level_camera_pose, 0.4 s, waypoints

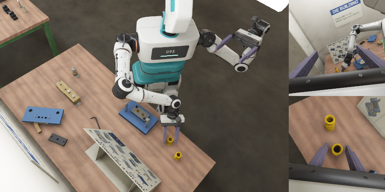R 241 1241 486, 3 85 -53, -100 0 -6, 57. L 475 793 770, -75 15 -64, -61 22 76, 128. Base. Camera 1283, 6 84 54, 100 -7 0
R560810371503585447400500494057 L619698443425515436439522576128 B500500500

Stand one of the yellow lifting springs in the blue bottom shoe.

R560810371503585447400500494017
